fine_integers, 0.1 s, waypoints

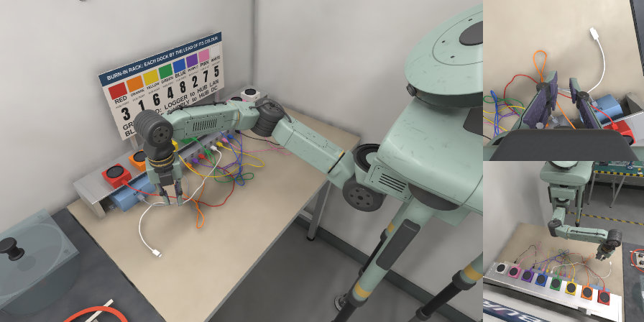R 637 387 978, 0 0 -100, 52 86 0, 22. Base. Camera 150 638 1582, 49 -56 -67, -76 -66 -1
63735,38702,97800,8416,30260,-12,2155,0,0,0

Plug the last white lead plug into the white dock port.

62652,44484,94602,3973,31119,19,2156,-7,-22,-2
